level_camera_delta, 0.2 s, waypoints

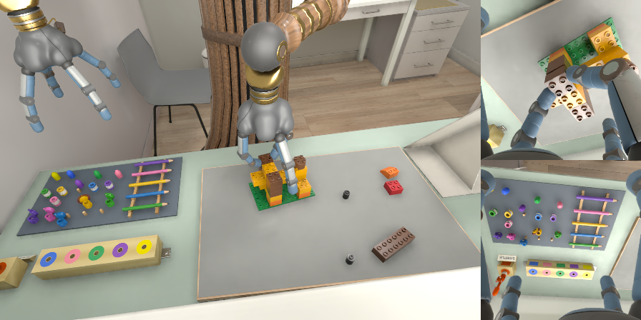R -438 326 567, 0 100 0, 83 0 -56, 195, tips 0 -110 179, 109 0 179, 0 109 179, -109 0 179. L 25 470 471, 0 100 2, 88 -1 47, 26, tips 0 23 178, 115 0 177, -1 -23 178, -116 0 177. Base. Camera 595, -6 71 70, 100 9 0

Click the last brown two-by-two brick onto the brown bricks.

R500500500 L499502500500500500485t500476485i500500500m504536476r500500499 B500500500
